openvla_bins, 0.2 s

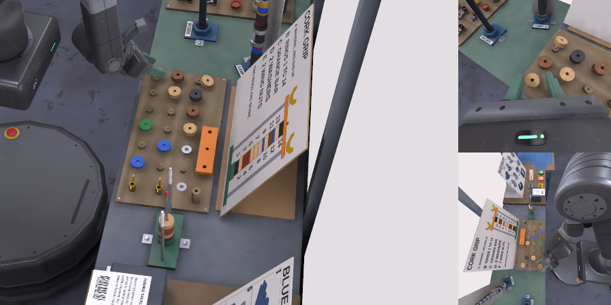R -183 -212 1856, 55 17 82, 53 69 -49, 42. Base. Camera 1402, 7 -61 -79

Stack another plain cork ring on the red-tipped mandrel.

129 126 130 128 128 127 98 128 128 128
